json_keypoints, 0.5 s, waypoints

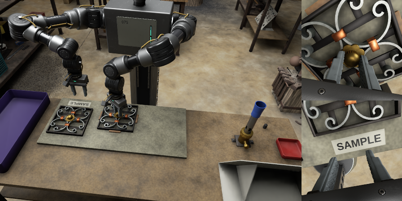R 377 -279 957, 0 0 -100, 6 -100 0, 51. L 447 -44 918, 0 0 -100, -63 -78 0, 27. Base. Camera 1251 243 1798, -72 -10 -68, -16 99 2
{"right": {"points": [376.5, -278.4, 1077.3, 374.8, -243.4, 957.1, 379.1, -314.5, 957.5]}, "left": {"points": [447.2, -43.8, 1038.1, 432.2, -61.9, 918.1, 461.9, -25.2, 918.1]}, "base": [0.0, 0.0, 0.000]}

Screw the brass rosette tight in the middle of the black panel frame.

{"right": {"points": [376.6, -278.3, 1077.4, 375.0, -243.3, 957.2, 379.2, -314.4, 957.5]}, "left": {"points": [446.2, -43.6, 1038.1, 426.6, -42.8, 918.1, 465.9, -44.1, 918.1]}}
